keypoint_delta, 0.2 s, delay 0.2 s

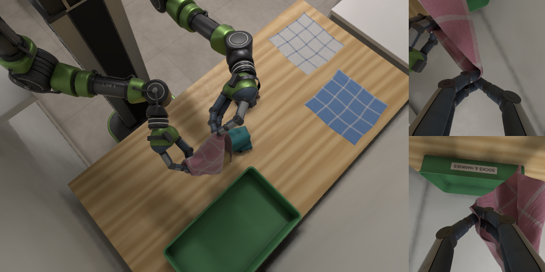R -46 745 160, 59 49 -65, 66 17 73, 0, tips 0 -3 146, 12 3 148, -12 5 147. L 39 562 212, -47 21 -86, 66 -57 -50, 0, tips 0 3 143, 12 -2 146, -12 -3 146. Base. Camera 1750, 1 94 33, 100 -1 0

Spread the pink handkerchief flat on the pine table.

R485476464506520521500523525t500526483i500478488m500480490 L511501496497521507500522509t500479488i500519489m500518489 B500500500
